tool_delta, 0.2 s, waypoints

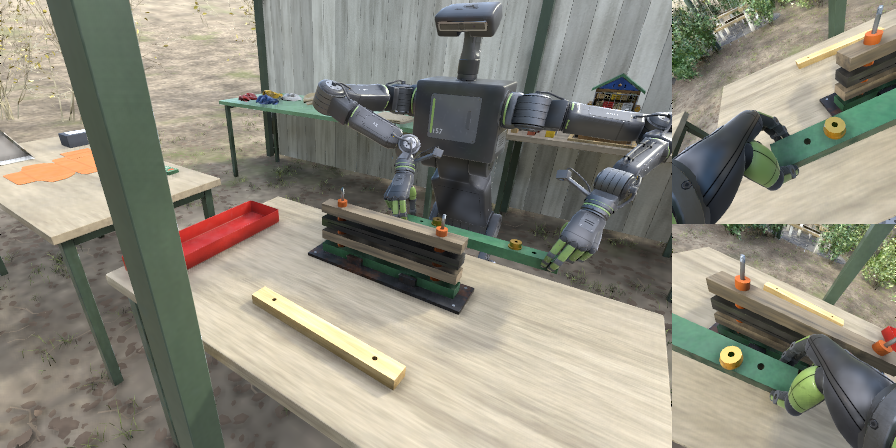R 216 492 998, 25 95 -17, -59 1 -81, 38, tips 14 19 124, 22 72 125, 6 73 125, -10 42 56, -22 42 51. L 524 494 780, -25 95 18, 58 0 82, 38, tips 16 -21 124, 24 -73 125, 7 -74 125, -10 -42 56, -22 -42 51. Base. Camera 1399, 0 45 89, 100 0 0

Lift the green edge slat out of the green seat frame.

R520494543499500500485t508554472i498469489m499473488r500500500l500500500 L460505523500500500486t507446471i496531489m498530487r500501501l501501500 B500500500
